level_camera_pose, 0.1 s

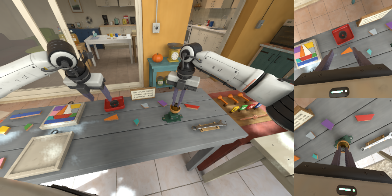R 158 374 374, -1 100 -1, 89 0 -46, 16. L -236 336 373, 0 94 34, 100 1 -1, 80. Base. Head 13 42. Camera 505, 0 67 75, 100 0 0
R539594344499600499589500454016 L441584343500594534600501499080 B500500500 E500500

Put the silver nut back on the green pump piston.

R540593345500600500558500419010
